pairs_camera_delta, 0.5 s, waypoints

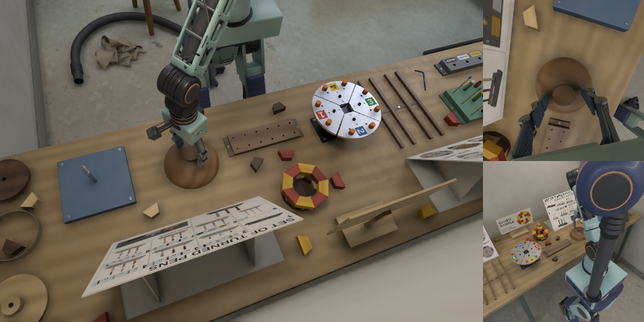R -146 -28 858, -8 45 89, -77 -60 23, 76. Base. Camera 1662, 8 -45 -89

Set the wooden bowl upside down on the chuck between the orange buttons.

position x=+0 y=+0 z=-1 rotation rx=-0.1 ry=-0.2 rz=+0.8 grip=-45 | base forward=+0 left=+0 turn_left=+0.0
